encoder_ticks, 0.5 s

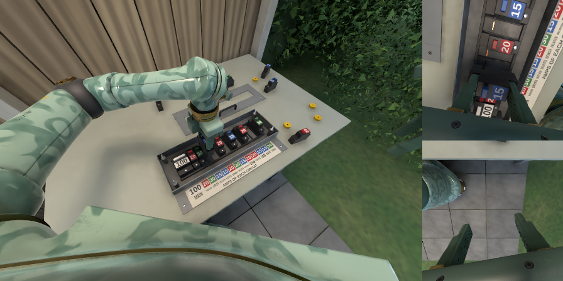R joints 126 80 -107 116 -122 121 -59, 391 -401 213, 0 0 -100, 80 -60 0, 66. L joints 81 25 -78 115 125 -128 -96, 389 69 111, -1 2 -100, -76 -65 -1, 43. Torso joints 326. Base. Head 9 56. Camera 140 11 490, 55 9 -83, 15 -99 0
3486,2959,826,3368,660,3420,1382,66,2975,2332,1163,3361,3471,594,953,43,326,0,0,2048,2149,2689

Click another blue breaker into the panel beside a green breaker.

3486,2959,825,3368,660,3420,1382,66,2889,2331,1159,3346,3365,615,912,31,326,0,0,2048,2147,2688
